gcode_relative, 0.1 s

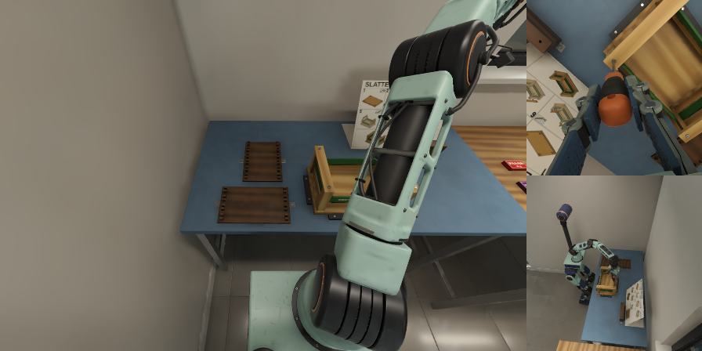R 539 -360 320, 0 0 -100, -87 49 0, 31. Base. Head 0 53. Camera -5 135 688, 61 0 -79, 0 -100 0

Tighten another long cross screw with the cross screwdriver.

G91 G1 X0.0 Y-0.2 Z-3.6 A0.0 B0.0 C0.0 S21.6
